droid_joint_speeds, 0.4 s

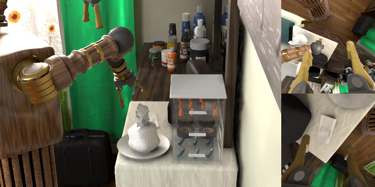R joints 105 -2 53 82 -91 -61 21, 528 0 361, 32 -15 -93, -84 41 -36, 100. L joints 164 6 29 94 -14 -74 31, 417 116 692, 0 1 -100, 0 100 1, 100. Torso joints 506. Camera -400 -1506 1223, 49 76 -43, 84 -55 -3

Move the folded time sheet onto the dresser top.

[0.05, 0.00, 0.03, 0.04, 0.00, -0.05, 0.02, 0.00, 0.00, 0.00, 0.00, 0.00, 0.00, 0.00, 0.00, 0.00, 0.000]
